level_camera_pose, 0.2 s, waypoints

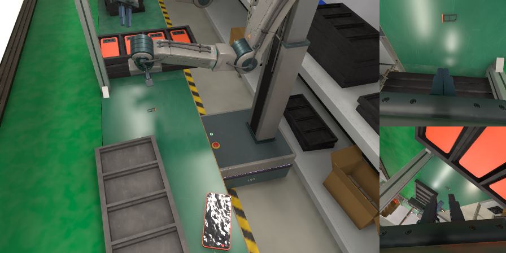R -261 577 1094, 4 70 -71, 63 53 56, 21. L -151 666 847, -4 89 45, -99 4 -16, 0. Camera 1553, 1 74 67, 100 -1 0
R435644524504570429563553556021 L462667462496589545401504484000

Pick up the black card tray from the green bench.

R435644524504570429564553556021 L461668459496593536414515451021
